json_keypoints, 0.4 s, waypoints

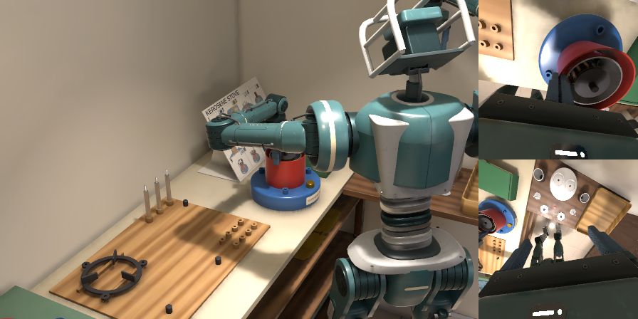R 524 -243 517, 0 0 -100, 0 -100 0, 110. L 478 261 168, 1 -1 -100, 81 -59 2, 2. Base. Camera -1281 575 1101, 88 -9 -46, -12 -99 -3
{"right": {"points": [524.1, -242.6, 637.0, 524.1, -177.6, 517.0, 524.1, -307.6, 517.0]}, "left": {"points": [477.0, 262.1, 287.8, 487.6, 254.0, 168.0, 469.4, 267.2, 167.6]}, "base": [0.0, 0.0, 0.000]}

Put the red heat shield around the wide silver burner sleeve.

{"left": {"points": [476.7, 262.4, 289.8, 493.3, 249.9, 170.2, 463.0, 271.9, 169.5]}, "base": [0.2, 0.0, 0.000]}
